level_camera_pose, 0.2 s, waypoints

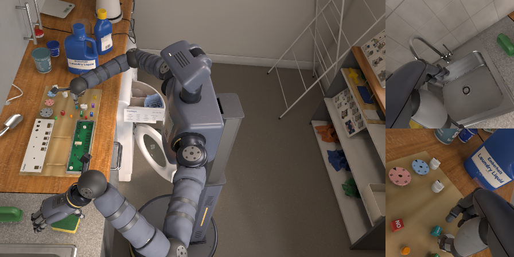R -403 1366 1282, 0 100 0, -35 0 94, 13, tips 15 27 124, 16 66 125, 6 43 73, -10 40 64, -21 39 58. L -254 1029 496, 0 100 0, 99 0 17, 96, tips 15 12 123, 21 -106 124, 4 -106 125, -13 -107 122, -28 -104 102. Base. Camera 1431, 10 76 65, 99 -13 0
R399842571500600500465500594013t500500500i500500500m500500500r500500500l500500500 L437757374500600500599500517096t500500500i500500500m500500500r500500500l500500500 B500500500

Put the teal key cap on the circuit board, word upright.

R399842571500600500468500595011t499501500i499500500m500500502r499500502l500500502
